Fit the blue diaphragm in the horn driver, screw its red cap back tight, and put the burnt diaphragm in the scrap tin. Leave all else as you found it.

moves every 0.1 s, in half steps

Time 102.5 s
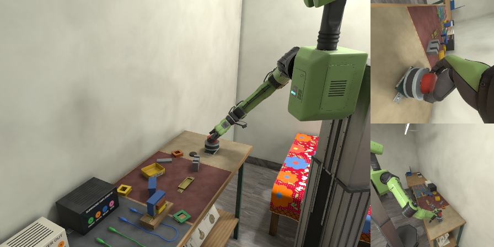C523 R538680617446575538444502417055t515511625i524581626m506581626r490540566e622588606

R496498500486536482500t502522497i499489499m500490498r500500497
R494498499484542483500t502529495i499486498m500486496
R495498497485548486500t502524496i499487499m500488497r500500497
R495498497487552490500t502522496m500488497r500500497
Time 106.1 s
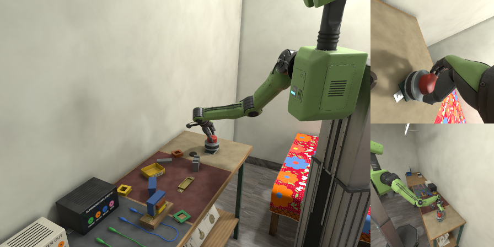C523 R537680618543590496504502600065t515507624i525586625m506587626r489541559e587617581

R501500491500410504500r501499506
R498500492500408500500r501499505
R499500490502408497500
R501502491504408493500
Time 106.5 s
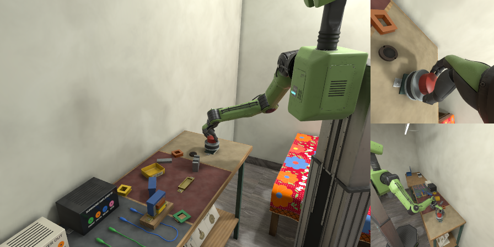C523 R537680617536590525439502579065t515507624i524587625m506587626r490541565e607614589

R503502492506410494500r500500501
R504502493507412497500
R506502494503414499500
R508502495500420500500
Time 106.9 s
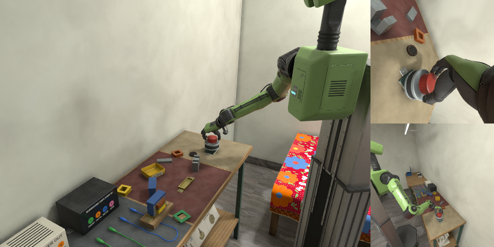C523 R537679617513587547403503523065t515507624i524587625m506587626r490541566e619601599

R508502498497424501500
R506502501496424500500
R504502500498428499500
R504500500503434502500
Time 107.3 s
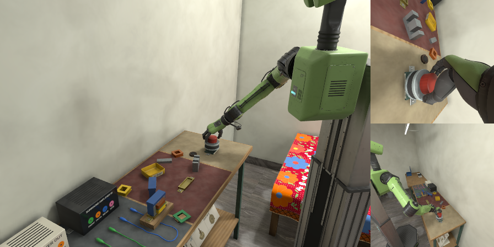C523 R538680617487588546406503466065t515507624i524587625m506587626r490541566e620586607

R504500500507438504500
R506500501511444509500
R507502500513446513500
R507502500514450518500
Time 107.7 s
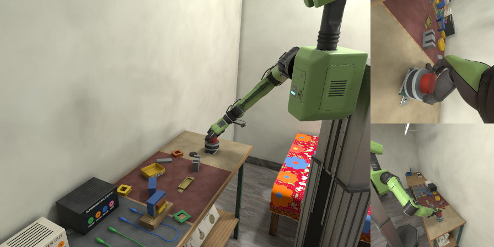C523 R538680617462582542430503429065t515507624i524587625m506587626r490541566e620585608

R506502501517456522500
R506502501517464522500
R503502499510480514500
R501500498
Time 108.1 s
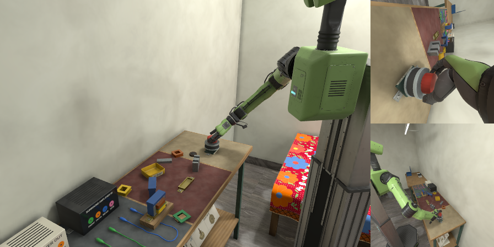C523 R539680617440571537450503414065t515507624i524587625m506587626r490541566e623589606

R500500500500498500500
R500500500
hold
Rt500504500i500496500m500496500
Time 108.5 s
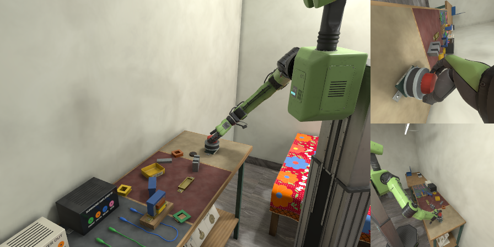C523 R538680617440571536451503413065t515507624i524587625m506587626r490541566e623589606

R501498498500502500500t500505500i500495500m500495500
Ri500495500m500495500
Rt500504500i500495500m500495500
R498500499498502499500t500504500
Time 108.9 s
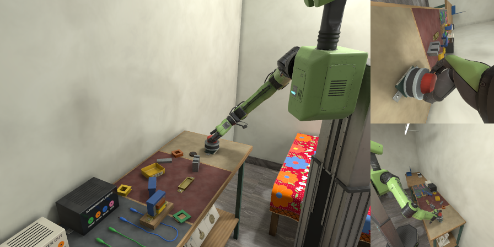C523 R539680617440571537450503413056t515510624i524582625m506582626r490541566e623589605

R497498501495510492500t500510500i500495500m500495499r500500499
R497498501491518485500t501522497i499491499m500490497r500500497
R496498500487528483500t502529494i499487498m500487496
R494496499486538482500t502525496m500488497r500500497
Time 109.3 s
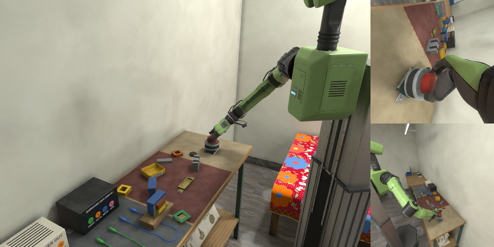C523 R538680617452579539439502421052t515513625i524580625m506580625r490541564e621586607

R494496499484546483500t502523496m500488498r500500497
R494498499485552486500t502520497i499489499m500489498
R494498499487556490500t502517497i499491499m500491498r500500497
R494498499490558494500t502515498i499492499m500492499r500500497
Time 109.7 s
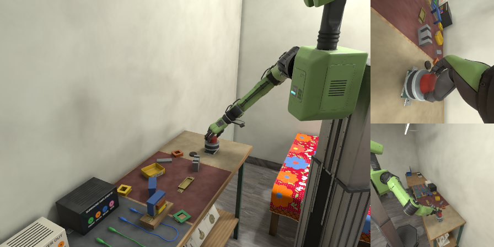C523 R538680617477587544414503449052t515513625i524580625m506580625r490541560e620584608

R493500500495564497500t502513498i499493499m500493499
R493500500500572500500t501512499r500501497
R493500500504578500500i499494500
R494500501503580499500
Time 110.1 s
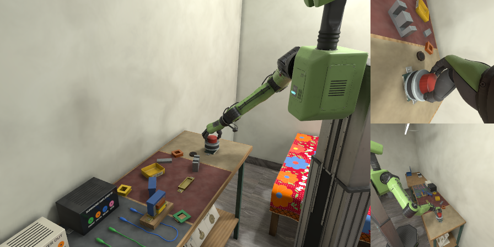C523 R537680617502588548400502500053t516512624i524580625m507580625r490541557e621595603

R493500503500580500500t501513499r499501499
R494498506497582501500i499493499
R496498507494586501500
R496498510495592504500
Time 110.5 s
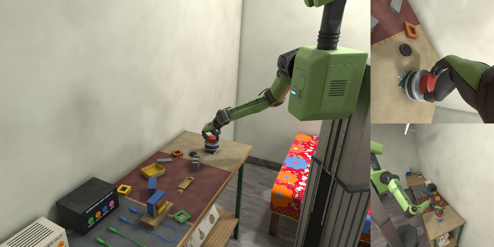C523 R537680617528589536419502558053t515512624i524580625m507580625r489542556e613610592

R499498509495594504500
R501498510498594503500r500501500
R501498510500594500500t502514498
R502500508502594497500
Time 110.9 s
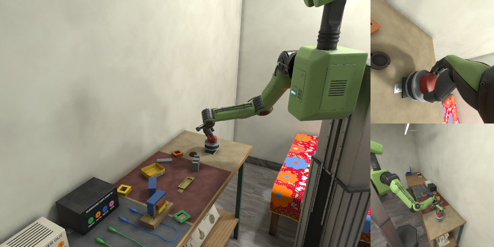C523 R537680617542591507478503597053t515512624i524580625m507580625r489543556e595617583

R502500508503586492500
R502500508500576488500
R503500507499564490500
R504500505498550492500
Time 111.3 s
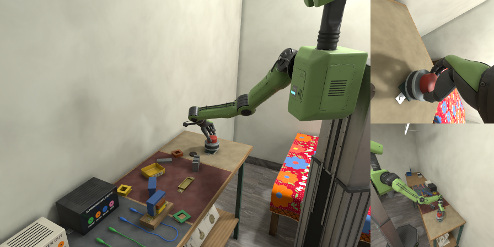C523 R537680618544588481536503593053t516512624i524580625m507580625r489543556e573613577

R503500502499526494500
R503498502501508498500
hold
R502500501
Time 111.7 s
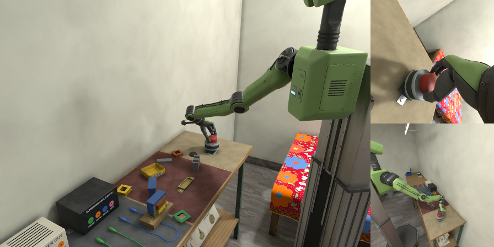C523 R537680618543587475547502588053t516512624i524580625m507580625r489543556e567610577

hold
Rt500510500i499495500m499495500
Rt500503500i500498500m500498500
R501500498500496500500t500499500i500501500m500501500
R501500498500488500500t500498500i500503500m500502500
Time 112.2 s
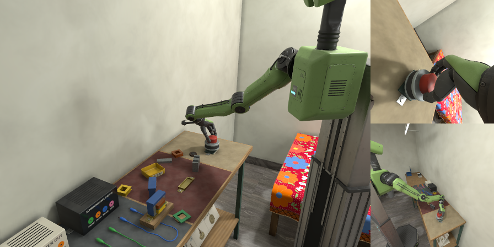C523 R537680618543587476545503589055t517510624i524581625m506581626r489543556e568610577

R502500497501476503500t500497500i500504500m500504500
R499498497503460507500t500496500i500504500m500505500
R500498496504444509500t499497500i500504500m500505500r500498504
R501498494501428510500r501497506
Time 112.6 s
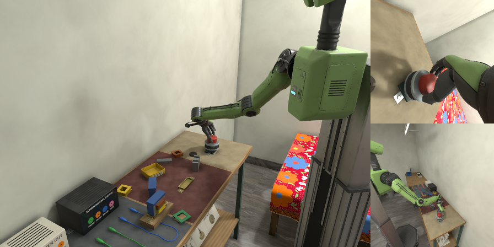C523 R537680618544590493511502599064t516507624i524586625m506586626r489542558e581616579

R501500491500416507500r501497507
R499500490500410504500t499500500r500499506
R498500492500408500500i499500500r500500504
R498502492502408497500
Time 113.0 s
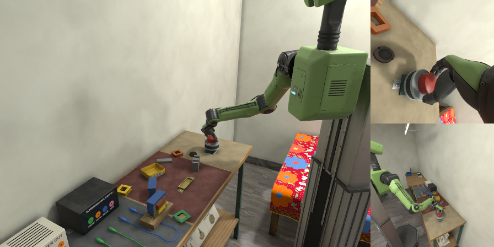C523 R537679618538590522446502584065t515506624i524586625m506587626r490540565e603616586

R499502490503410495500r500500501
R504502490506410494500r500500501
R505502491507410497500
R506504494503414499500
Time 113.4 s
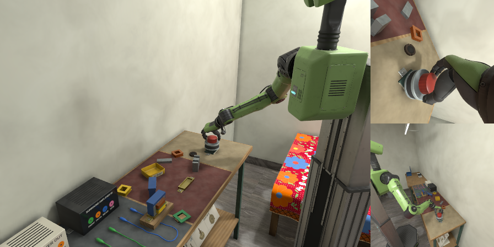C523 R537679617517587545405503530065t515506624i523586625m506587626r490540566e617605596

R507502497500420500500
R506502499497424501500
R506502501496426500500
R506500501497428501500
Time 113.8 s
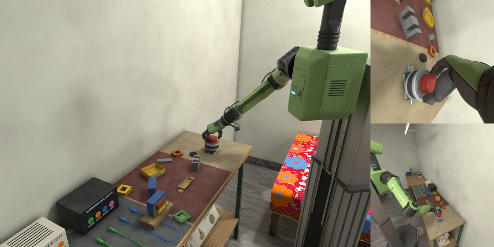C523 R538680617490588547404503473065t515507624i523586625m506587626r490540566e621589606

R507498500502432501500
R506500499507440504500
R504500500509444508500
R507502500513446513500
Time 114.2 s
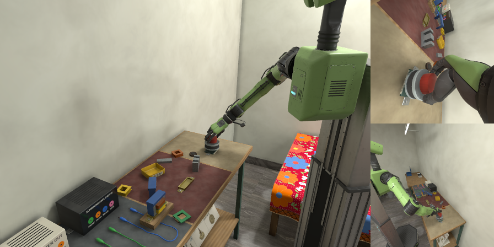C523 R538680617465584542426503433065t515507624i523586625m506587626r490540566e620584608

R507502500517450518500
R507502500517456522500
R507502500514464523500
R503502499508480514500
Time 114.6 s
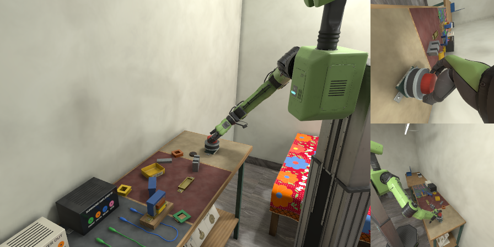C523 R539680617441572537449502414065t515507624i523586625m506587626r490540566e622588606

R500500500504494505500
hold
hold
Rt500504500i500496500m500496500
Rt500505500i500495500m500495500
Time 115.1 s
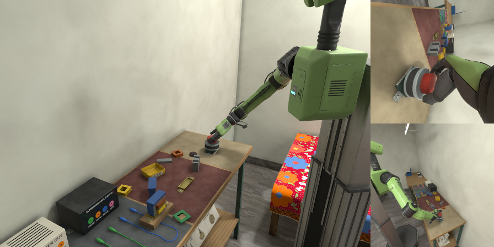C523 R539680617440571537450503413064t515507624i523586625m506586626r490540566e623589606

R500500500498502499500t500505500i500495500m500495500
R498500499498502496500t500505500i500495500m500495500
R496500500497508493500t500504500i501500500
R496500500495518490500t500505500i500498500m500497499
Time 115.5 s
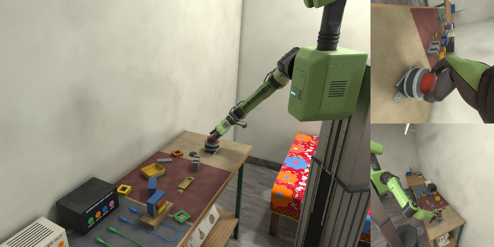C523 R538680617443574537448503415055t515511624i524581625m506581626r490540566e622588606

R496498500491528485500t501516498i499493499m500493498r500500498
R494496499486536482500t502526496i499487499m500488497r500500497
R492498497484544483500
R492498497485548486500t502523496i499486499m499487498r500500497
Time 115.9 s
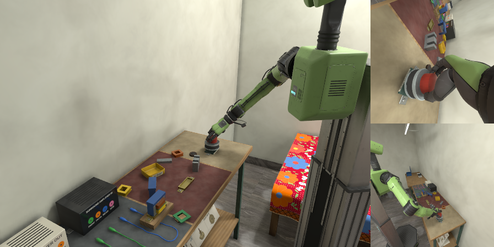C523 R538680617464583542427503431052t515513624i524580625m507580625r490540564e620585608

R494498499487552490500t502521497i499489499m499489498r500500497
R494498499490556494500t502518498i499490499m499491499
R493498500492562497500t501516498i499492499m500492499r500500497
R493498500497570501500t501515498i499493499m500493499
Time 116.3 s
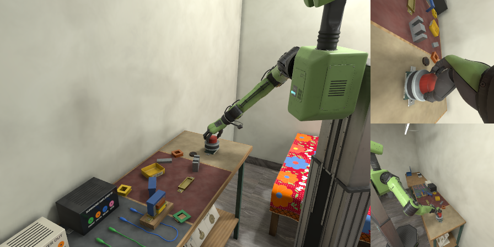C523 R538680617487588546405503468052t515513625i524580626m506580625r490540560e620587607

R494498501502580501500t501513498i499494499m500494499r500501497
R493500503503588499500t501512499m500494499
R493500503500592500500t500511499r500501498
R494498506497592501500r500501498
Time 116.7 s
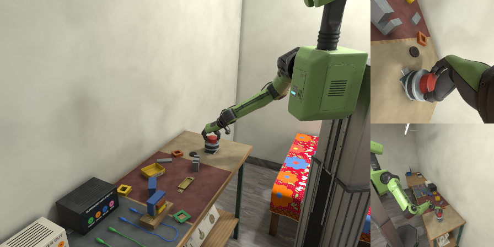C523 R537680617516588544405502531053t515513624i524580625m506580625r490541557e619604597

R496498507494592501500t501512499
R497498508495592504500t501513499r500501499
R499498509495592504500
R501498510498592503500t502513499r500501500
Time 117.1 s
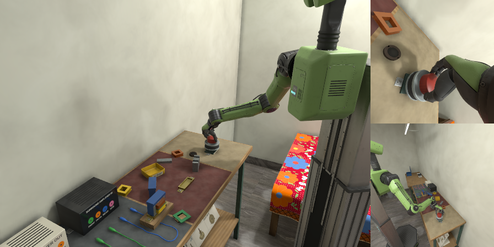C523 R537680617537591520448503585053t515513624i524580625m506581625r490543556e604616587

R501498510500592500500
R501500510502592497500
R501500510501584491500
R502500508500574488500
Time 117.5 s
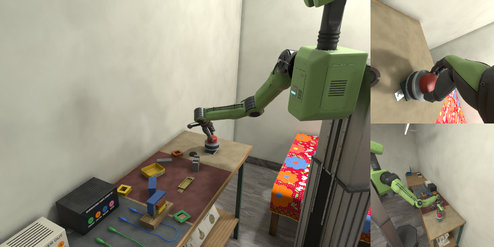C523 R537680618543590492513503599053t515513625i524580625m506581625r490543556e583617579

R503500507499560490500
R503500507498546492500
R504500505499526494500
R503500502501508498500
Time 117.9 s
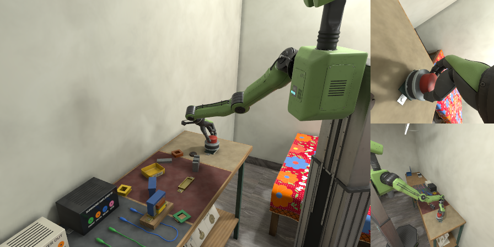C523 R537680618543587475546503588053t515513625i524581625m506581625r490543556e567610576

hold
hold
Rt500506500i499496500m500496500
R503500502500496500500t499500500i499500500m499500500
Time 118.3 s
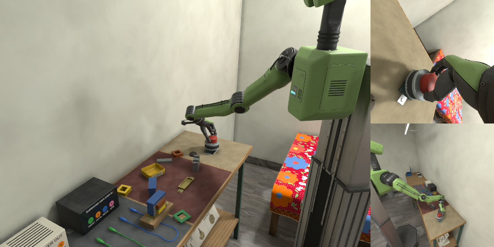C523 R537680618542587475547503588053t516513625i524581625m506581626r490543556e567610576

R502500501502486501500t500498500i500501500m500501500
R503502499502474504500t500497500i500503500m500503500
R503500499503454507500t500496500i500504500m501504500
R502500497503436511500t500495500i500505500m500505500r500499502
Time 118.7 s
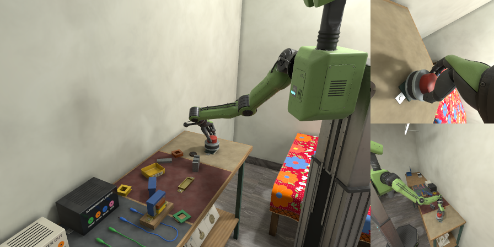C523 R537680618544589488522502598061t516509625i524585625m506585626r490543556e577615578

R503498495501420510500i500503500m500503500r500498506
R503500492499408506500i500501500r500497507
R501500491499402502500t499500500r500498506
R499500490501402498500r500499504
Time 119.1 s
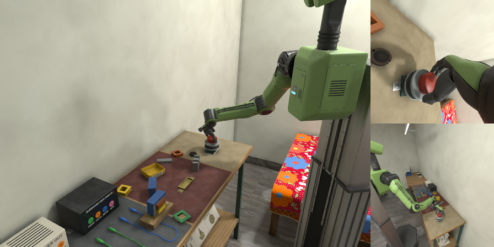C523 R538680618539590518454502589065t515507625i524587625m506587626r490540563e600617585

R499502490503404495500r500500503
R501502491506404494500
R504502493507402497500
R506502494506402499500
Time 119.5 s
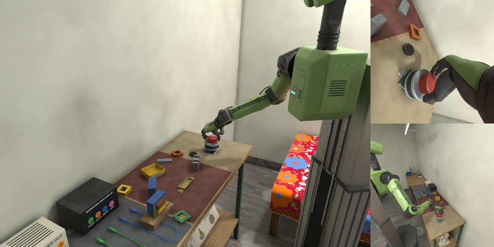C523 R538680617518588545406503534065t515507625i524587625m506587626r490540566e617606595

R508502495502402501500
R507502500497406501500
R506502501498414499500
R505502503502422501500
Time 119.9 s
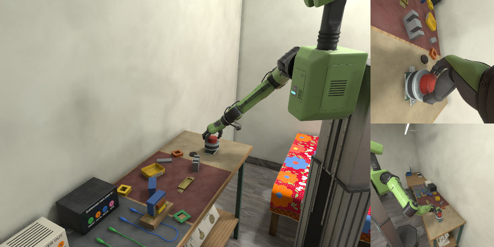C523 R538680617486587546406503466065t515507625i524587625m506587626r490540566e621588606

R505502503505432503500
R508500503509438508500
R506500501513442513500
R506502501517446518500
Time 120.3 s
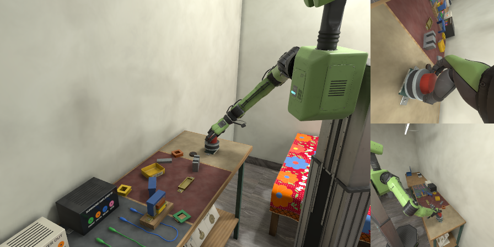C523 R538680617459581541431502427065t515507625i524587625m506587626r490540566e621585608

R506504501520452522500
R507502500517460522500
R503500499509478515500
R500500500503492507500
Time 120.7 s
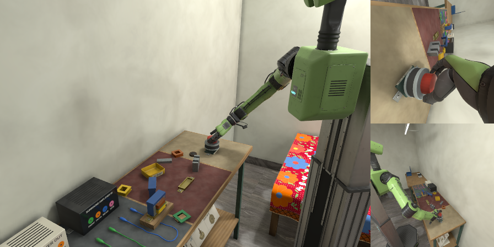C523 R539680617439571537450502413065t515507625i524587625m506587626r490540566e623589605

hold
hold
Rt500503500i500496500m500496500
R500500500499502497500t500504500i500495500m500495500
Ri500495500m500495500
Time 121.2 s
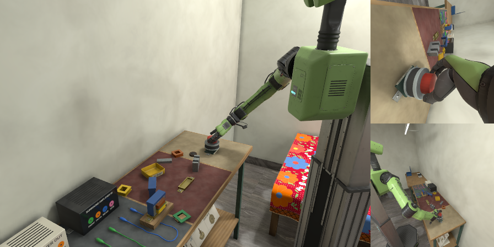C523 R538680617440571537450503413060t515509625i524584625m506584626r490540566e623589605

R500500500499502497500t500503500i500495500m500494500
R498500499495508492500t500503500i500495500
R497498498491516488500t500503500i500501500m500499500
R496498500489528484500t501505500i500498500m500497499
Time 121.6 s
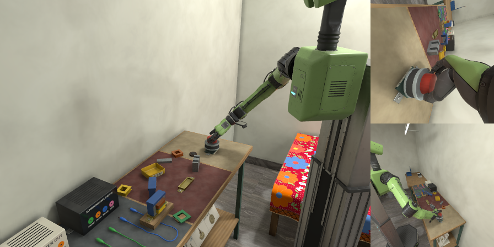C523 R538680617446575538445503417055t515511625i524581625m506581626r490540566e622588607

R494498501486538482500t502517498i499492499m500492498r500500498
R494496499484544483500t502526495i499486498m500486496r500500497
R494498499485548486500t502525495i499486498m500486496
R492498497487552490500t502523496i499486498m500485497r500500497
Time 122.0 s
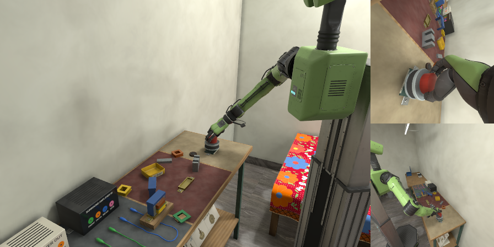C523 R538680617469585543421503438052t515514624i524581625m506580625r490540563e620584608

R495496497490554494500t502519497i499488499m500488498r500500497
R495498497493562496500t502517497i499490499m499490498
R495498497498570499500t502514498i499491499m499491498r500501497
R494496499502580501500t501513499i499493500m500492499
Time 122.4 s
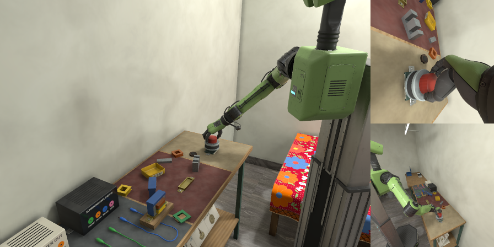C523 R537680617493588547402503481052t515513624i524580625m506579625r490540560e621589606

R493498500502588501500t501511499m500493499r500501497
R493498500500592500500
R493498503497592501500t500511499r500501498
R495498504493592503500t501510499i499493499m500493499
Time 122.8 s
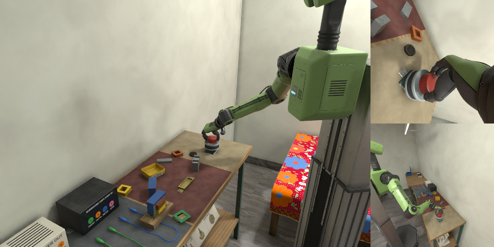C523 R537680617523589540412502547053t515512624i524580626m506580625r490542557e616608594

R497496505495592504500m500494499r500501499
R497496508495592504500r500501499
R497498508498592503500
R500498507500594500500
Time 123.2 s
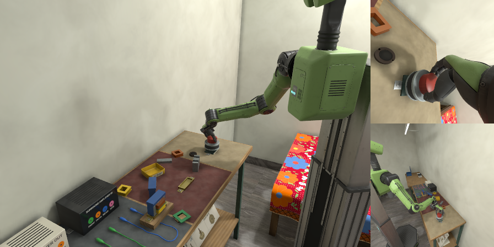C523 R537680618540591513463503593053t515512624i524580626m506579625r490543556e600617585

R500498507502592497500
R499498509501584491500
R500498507499576490500
R500498507499562490500
